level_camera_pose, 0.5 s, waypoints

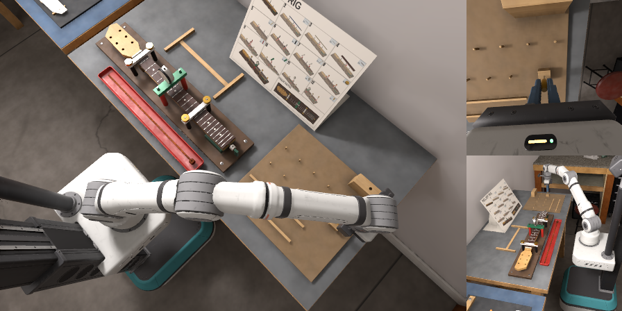R 294 829 64, 0 100 0, 70 0 -71, 12. Camera 891, -2 95 31, 100 2 0
R573707266500600500570500429012

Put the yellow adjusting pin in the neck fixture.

R573700266500600500570500429000
